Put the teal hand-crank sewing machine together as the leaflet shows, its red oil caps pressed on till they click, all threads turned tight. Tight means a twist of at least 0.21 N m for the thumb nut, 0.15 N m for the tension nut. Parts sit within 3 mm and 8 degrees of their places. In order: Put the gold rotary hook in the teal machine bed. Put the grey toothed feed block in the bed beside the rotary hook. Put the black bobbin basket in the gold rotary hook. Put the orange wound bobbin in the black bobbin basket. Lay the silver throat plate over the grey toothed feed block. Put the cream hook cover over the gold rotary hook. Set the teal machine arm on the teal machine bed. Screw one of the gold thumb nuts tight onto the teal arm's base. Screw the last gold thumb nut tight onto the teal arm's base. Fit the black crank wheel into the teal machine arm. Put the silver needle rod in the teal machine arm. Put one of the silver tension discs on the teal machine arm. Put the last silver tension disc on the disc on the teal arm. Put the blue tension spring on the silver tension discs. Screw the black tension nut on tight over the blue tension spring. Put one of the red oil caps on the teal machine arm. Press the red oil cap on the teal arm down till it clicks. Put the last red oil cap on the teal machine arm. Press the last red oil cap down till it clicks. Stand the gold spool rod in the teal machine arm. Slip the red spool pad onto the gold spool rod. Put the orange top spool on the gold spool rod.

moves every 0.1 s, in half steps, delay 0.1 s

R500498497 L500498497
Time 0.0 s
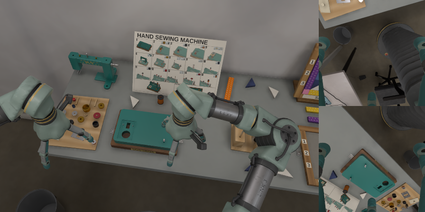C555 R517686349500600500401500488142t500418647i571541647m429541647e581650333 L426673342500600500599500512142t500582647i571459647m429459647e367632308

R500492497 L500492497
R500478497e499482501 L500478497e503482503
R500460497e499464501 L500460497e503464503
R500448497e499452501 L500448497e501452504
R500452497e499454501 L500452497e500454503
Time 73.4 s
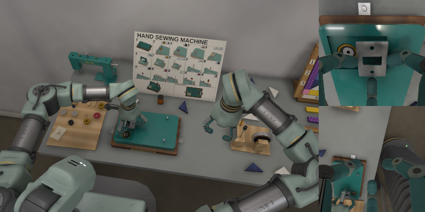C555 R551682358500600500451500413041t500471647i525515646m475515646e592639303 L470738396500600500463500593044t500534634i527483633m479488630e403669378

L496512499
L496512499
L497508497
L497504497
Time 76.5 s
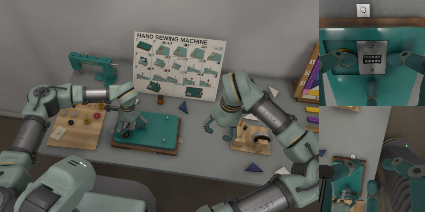C555 R551682358500600500451500413041t500471647i525515646m475515646e592639303 L470741396500600500464500593054t500535636i530482637m471483636e402671378

L483478497t500487497i490506496m510505497
L466474497i490506497
L435476494i491505499m508505499
L408478493t500497499m505503499
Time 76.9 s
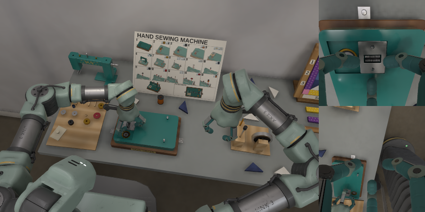C555 R551682358500600500451500413041t500471647i525515646m475515646e592639303 L468739396499600500464500593037t500526634i523486633m477487634e400670378

L378482491
L360486490500498500500t500498500
L350490488
L347494488
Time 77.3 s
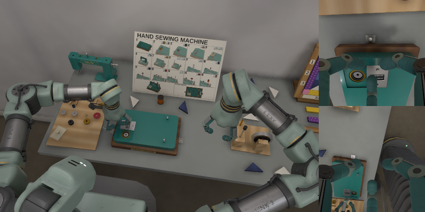C555 R551682358500600500451500413041t500471647i525515646m475515646e592639303 L452736395500600501464499593027t500523633i519489633m482489633e384667377

L347498488
L346502490500498500500
L346504490
L346506490
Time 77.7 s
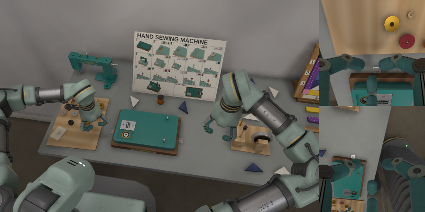C555 R551682358500600500451500413041t500471647i525515646m475515646e592639303 L428736394500600501463499593026t500521633i519489633m482489633e363666370

L347508488499498501500
L350512488
L363514490499498501500
L381516491500498500500
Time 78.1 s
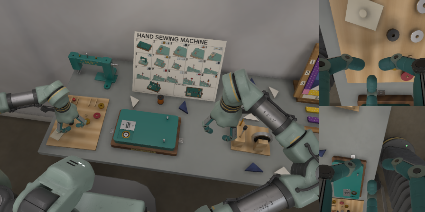C555 R551682358500600500451500413041t500471647i525515646m475515646e592640303 L404737393500600500462500593026t500521633i519489633m482489633e344665358

L411514493
L441514494
L467508496
hold
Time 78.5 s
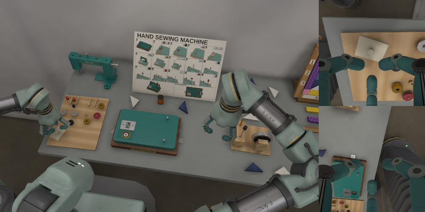C555 R551682358500600500451500413041t500471647i525515646m475515646e592639303 L388740392500600500461500592026t500521633i519489633m482489633e335665349

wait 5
L501498499
hold
hold
L503506497
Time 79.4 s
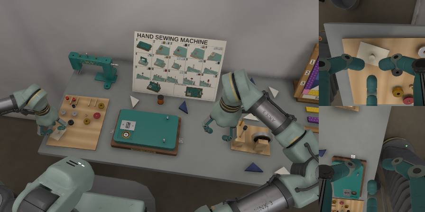C555 R551682358500600500451500413041t500471647i525515646m475515646e592639303 L387741392500600500461500592026t500521633i519489633m482489633e334666348

L503518497
L503534497
L501544499499500499500
L501542499
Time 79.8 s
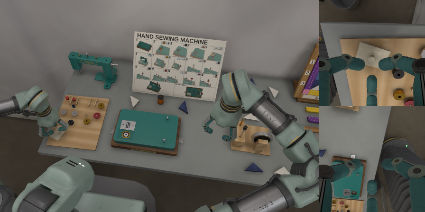C555 R551682358500600500451500413041t500471647i525515646m475515646e592639303 L387744392500600500461500592026t500521633i519489633m482489633e334667348

L501534499
L499526499
L500520497
hold
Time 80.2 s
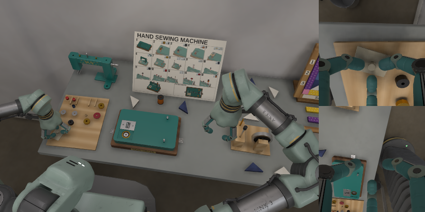C555 R551682358500600500451500413041t500471647i525515646m475515646e592639303 L387750392500600499461501592026t500521633i519489633m482489633e335670349

hold
hold
Lt500496500i496502500m504502500
Li495503500m504503500
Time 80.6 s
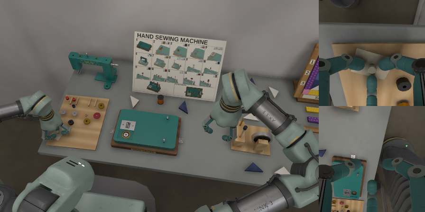C555 R551682358500600500451500413041t500471647i525515646m475515646e592639303 L387751392500600500461501592026t500521633i519489633m482490633e335671349

Lt500496500m504503500
Lt500496500i495503500m504503500
L499498499t500496500i495503500m505502500
Lt500496500i495503500m505502500
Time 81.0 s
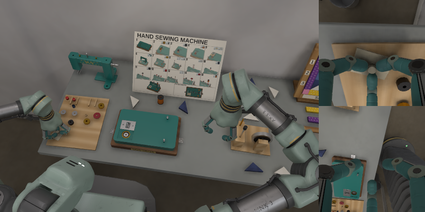C555 R551682358500600500451500413041t500471647i525515646m475515646e592639303 L387751392500600500461501592013t500515633i512493633m487493633e335671349

Lt500501500i500500499m505502500
Lm505503500
Lt500498498i496503497m502502498
Lt500494497i492505496m504502496
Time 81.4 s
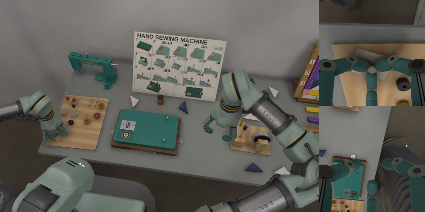C555 R551682358500600500451500413041t500471647i525515646m475515646e592639303 L387751392500600500461500592011t500516633i513493633m491495633e335671349

hold
Li494504497
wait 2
L501490499
L503482497
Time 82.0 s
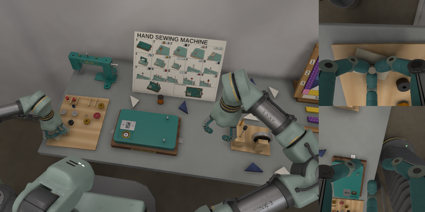C555 R551682358500600500451500413041t500471647i525515646m475515646e592639303 L387752392500600500461501592009t500514633i511493633m491495632e335671349

L508472497500502500500
L518464496500506500500
L538458496500516500500
L558456493500528500500
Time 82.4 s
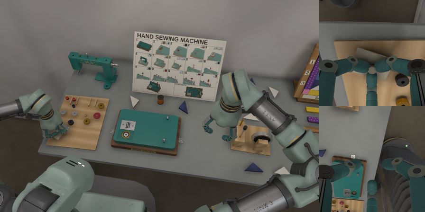C555 R551682358500600500451500413041t500471647i525515646m475515646e592639303 L388749392500600499462501592009t500514633i511493633m491495632e335670349

L579458492500540500500
L593460489500548500500i495506496m503502497
L602466489500552500500e563478558
L608470489500554500500
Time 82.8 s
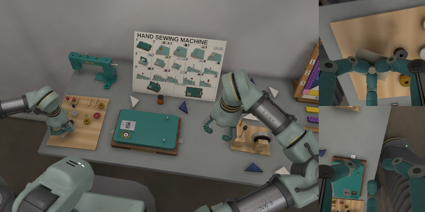C555 R551682358500600500451500413041t500471647i525515646m475515646e592639303 L399742391500600500479500598009t500514633i511493633m491495632e340667355

L609474488500554500500
L612478488500554500500
L610480486500554500500
L612484488500554500500
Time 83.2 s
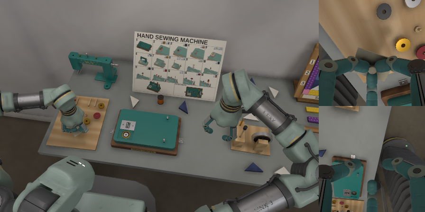C555 R551682358500600500451500413041t500471647i525515646m475515646e592639303 L416738390500600500508500600009t500514633i511493633m491495632e352664364

L610486489501554499500
L610486489501554499500
L610490489501554499500
L612492488500554500500
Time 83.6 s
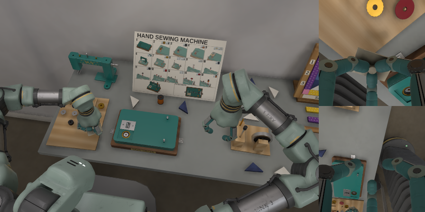C555 R551682358500600500451500413041t500471647i525515646m475515646e592639303 L433736388500600500537500593009t500514633i511493633m491495632e366662372

L612494488500554500500
L609496488500554500500
L600500488501548499500
L588504489500542497500
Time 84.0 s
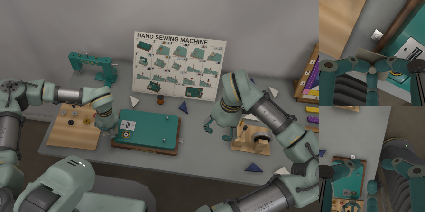C555 R551682358500600500451500413041t500471647i525515646m475515646e592639303 L451736386499600500562500578009t500514633i511493633m491495632e383661377

L568508492500530497500
L550510493t500495497m502502499
L530506496500508500500
hold
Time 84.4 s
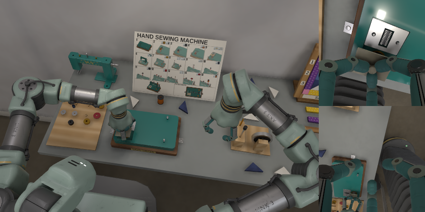C555 R551682358500600500451500413041t500471647i525515646m475515646e592639303 L463737385500600500576500565009t500514633i511493633m491495632e395662379

hold
L497498497
hold
hold
hold
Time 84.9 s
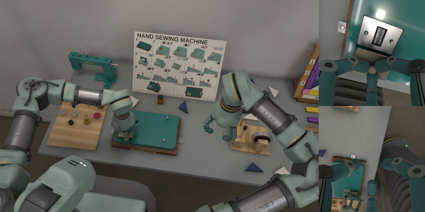C555 R551682358500600500451500413041t500471647i525515646m475515646e592639303 L465737385500600500577500564009t500514633i511493633m490495632e397662379

hold
L496498499
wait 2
L494506497500502503500
L493514496497502506500
L494520494497502508500
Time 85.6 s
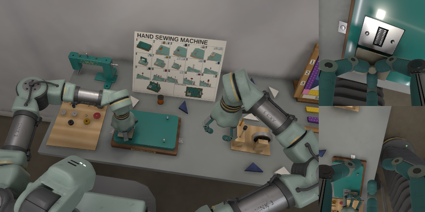C555 R551682358500600500451500413041t500471647i525515646m475515646e592639303 L465738385499600500577501564009t500514633i511493633m490495632e397662379

L496520496
L499518496499500504500
L497514497
L497510497
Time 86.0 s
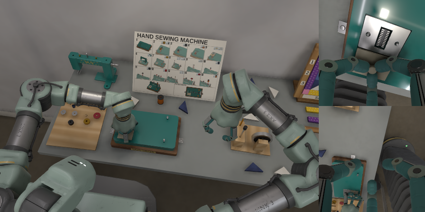C555 R551682358500600500451500413041t500471647i525515646m475515646e592639303 L464741385496600498577504563009t500514633i511493633m490495632e399663379

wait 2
Lt500496498i496505497m503501498
Lt500499499i499502499m501500499
Lt500501500i501500500m499500500
Lt500502500i502499500m498499500
Lt500503500i503498500m497498500
Lt500504500m497498500
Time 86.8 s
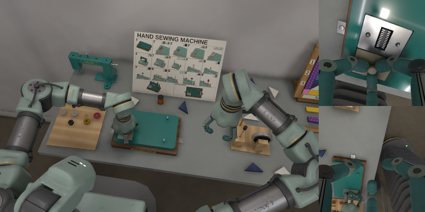C555 R551682358500600500451500413041t500471647i525515646m475515646e592639303 L464742384496600498577505563011t500515632i512493633m489494632e399664379

Li502499500
Lt500503501i502499500
hold
Lt500502502
L499496499
L499490499t500502502
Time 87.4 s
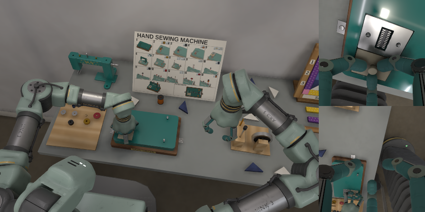C555 R551682358500600500451500413041t500471647i525515646m475515646e592639303 L464742384496600498577505564018t500518632i515491633m487492632e399664379

L499480499
L499462499
L499446499t500499500m498499500
L497444497t500498499
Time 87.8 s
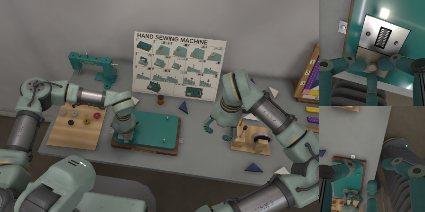C555 R551682358500600500451500413041t500471647i525515646m475515646e592639303 L464739385496600498577505564019t500520633i515491633m487492632e399663379

L497452497
L497470497
hold
hold
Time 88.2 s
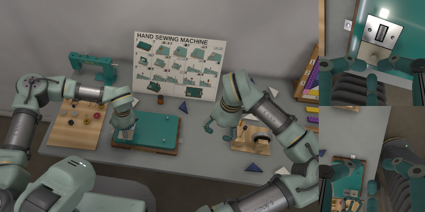C555 R551682357500600500451500413041t500471647i525515646m475515646e592639303 L464733384496600498577505563019t500518632i515491633m485491632e398658379

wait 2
Lt500502502i502499502m498499502
Lt500516511i514492511m486492511
Lt500538517i534481517m466480517
Lt500550513i548472512m451472512
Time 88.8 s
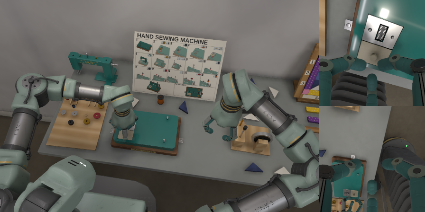C555 R551682358500600500451500413041t500471647i525515646m475515646e592639303 L464732384495600498577505564026t500521636i518489636m482490635e398657379

Lt500544505i544475504m456475504
Lt500531497
Lt500516497i512493497
hold
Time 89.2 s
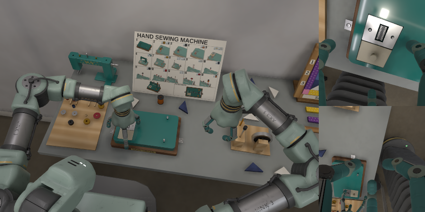C555 R551682358500600500451500413041t500471647i525515646m475515646e592639303 L464732384495600498577505563138t500575649i568461648m432461648e398657379

hold
L490488499t500488500i493504500m507504500
L480480497500496500500t500485500i490506500m510505500
L460464497500488500500t500488500i490506500m509505500
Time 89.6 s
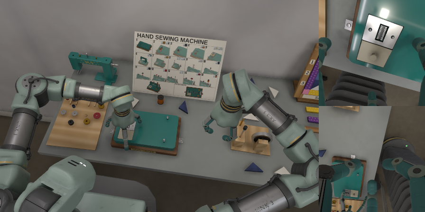C555 R551682358500600500451500413041t500471647i525515646m475515646e592639303 L464732384495600498577505564138t500576647i567461647m433462647e398657379

L443452497501476499500t500493499i492505499m509505499
L422436498501464499500t500496499i491505499m509505499
L408428496503456500500t500495500i491505500m509505500
L397422495501450501500t500495500i490506500m510506500
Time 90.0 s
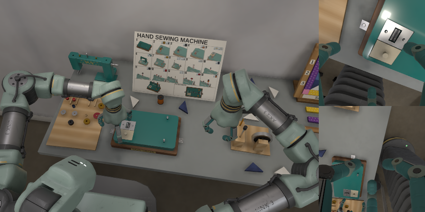C555 R551682358500600500451500413041t500471647i525515646m475515646e592639303 L455725385496600498568504573112t500565646i555468647m445468647e390653378

L394422495501448501500t500493500i489506500m510506500
L393422494501446499500t500493500i490506500m510506500
L393422494501448499500t500492500i496502500m504502500
L391422495501448499500t500492500i497502500m504502500
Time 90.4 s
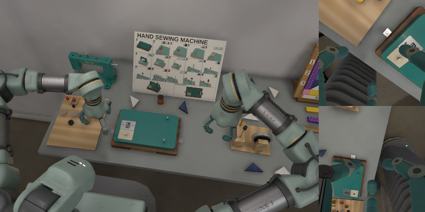C555 R551682358500600500451500413041t500471647i525515646m475515646e592639303 L439713384497600498545503589090t500557646i544475647m456475647e374647374

L390424494500448500500t500492500
L388426495503446500500t500502500i495503499m505503499
L388426495503446500500t500498500i499501500m501501500
L388428495503446500500t500497500i497502500m503502500
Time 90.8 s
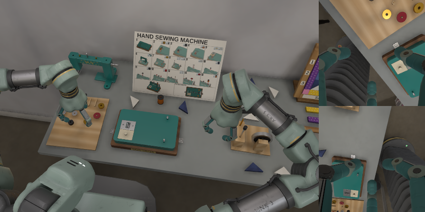C555 R551682358500600500451500413041t500471647i525515646m475515646e592640303 L422701384498600499518502598081t500552647i541477646m459477646e358642366

L387428494501446499500t500491500i494504500m506504500
L387432494501448499500t500499500i499500500m501500500
L387434494501448499500t500501500i502498500m497498500
L394444495501454499500t500502500
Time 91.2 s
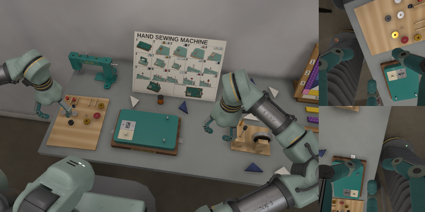C555 R551682358500600500451500413041t500471647i525515646m475515646e592640303 L405690384499600499489500599073t500547647i538478646m462478646e344638355

L405454495501460499500i503498500m497498500
L425470496500472500500
L446484497500482500500
L469494497
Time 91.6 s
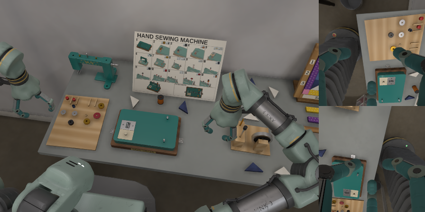C555 R551682358500600500451500413041t500471647i525515646m475515646e592639303 L390684383500600500469500595079t500548647i541476646m459476647e334637344

hold
L494498497
hold
hold
hold
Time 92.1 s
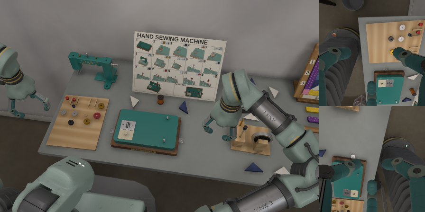C555 R551682358500600500451500413041t500471647i525515646m475515646e592639303 L388684383500600500467500594079t500548647i541476646m459476647e332637342

hold
hold
L503496497
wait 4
B500501499
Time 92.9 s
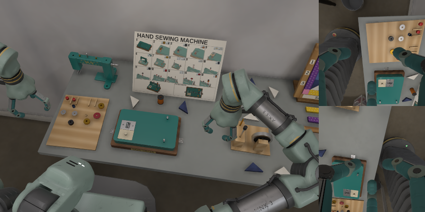C555 R551682358500600500451500413041t500471647i525515646m475515646e592639303 L388683383500600500467500594079t500548647i541476646m459476647e332637342

B502508491
B507521477
B512536460
B516547446
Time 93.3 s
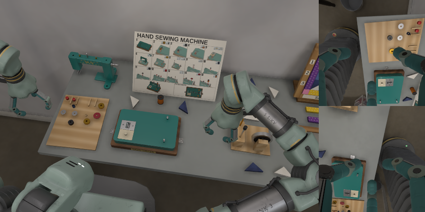C555 R552683356500600501449500414041t500471647i525515646m475515646e590639301 L389683386499600500469500595079t500548647i541476646m459476647e331637347

B519555438
B521558435
B520555438
B517547446
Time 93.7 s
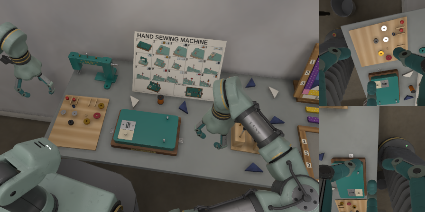C555 R543682351501600500436500423041t500471647i525515646m475515646e574639290 L388684407500600500485500599079t500548647i541476646m459476647e326637377

B512535460
B507521476
hold
hold
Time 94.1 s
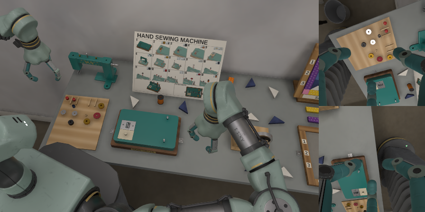C555 R538682348501600500427500432041t500471647i525515646m475515646e562640281 L391684423500600499497501600079t500548647i541476646m459476647e326637400

L501496493
hold
L494502506500500500500
hold
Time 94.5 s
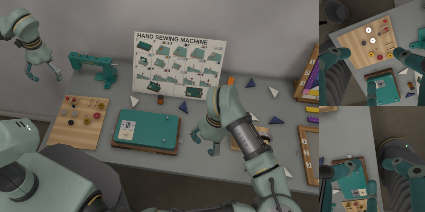C555 R540682346500600500427500432041t500471647i525515646m475515646e562639282 L393683421500600500497500600079t500548647i541476646m459476647e326637400

hold
hold
hold
hold
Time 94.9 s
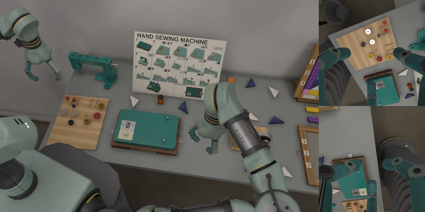C555 R539682347501600500427500432041t500471647i525515646m475515646e562639282 L392684422500600500497500600079t500548647i541476646m459476647e326637400

hold
hold
hold
L504494504
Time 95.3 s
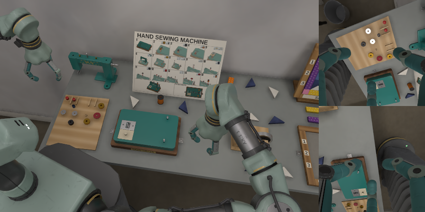C555 R539682347500600500427500432041t500471647i525515646m475515646e562639282 L392683422500600500497500600079t500548647i541476646m459476647e326637400

L513492513
L528496531501496499500
L544504550503492497500
L562518571504488496500
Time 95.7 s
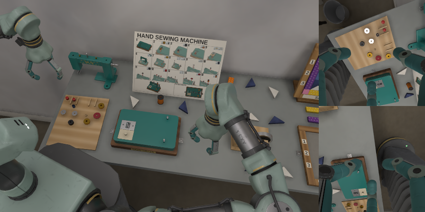C555 R539682347500600500427500432041t500471647i525515646m475515646e562639282 L393683424500600500497500600079t500548647i541476646m459476647e328636401

L575530586506484494500
L583542595507484493500
L587548599509482492500
L587552599509482492500
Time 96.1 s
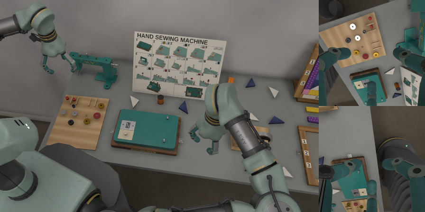C555 R539682347500600500427500432041t500471647i525515646m475515646e562639282 L404687436502600502490498599079t500548647i541476646m459476647e339638407

L586554598509482492500
L583556598509482492500
L583558598509482492500
L583560598509482492500
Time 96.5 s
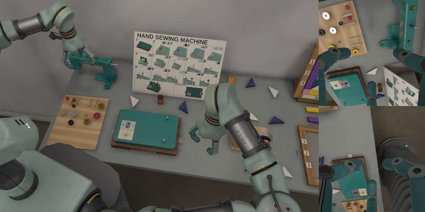C555 R539682347500600500427500432041t500471647i525515646m475515646e562639282 L418695452506600506480495598079t500548647i541476646m459476647e353643413

L582562594507482490500
L572558584506484492500
L562552571506486492500
L544540552
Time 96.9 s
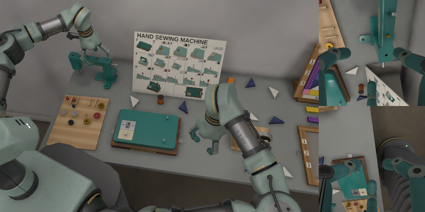C555 R539682347500600500427500432041t500471647i525515646m475515646e562639282 L431705467509599509471494595079t500548647i541476646m459476647e370649417

L528528534
L514516517
hold
hold
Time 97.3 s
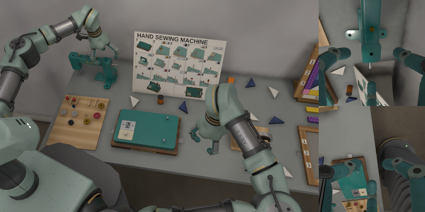C555 R539682347500600500427500432041t500471647i525515646m475515646e562639282 L438711474511599511467493594079t500548647i541476646m459476647e380653417

hold
hold
L489504500
L482512501
L473528501501498501500
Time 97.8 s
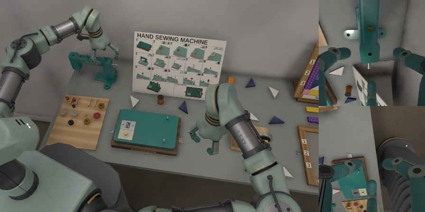C555 R539682347500600500427500432041t500471647i525515646m475515646e562639282 L438712475511599512467493594079t500548647i541476646m459476647e381654417

L473540501
L479542501
L486536500
L493528499
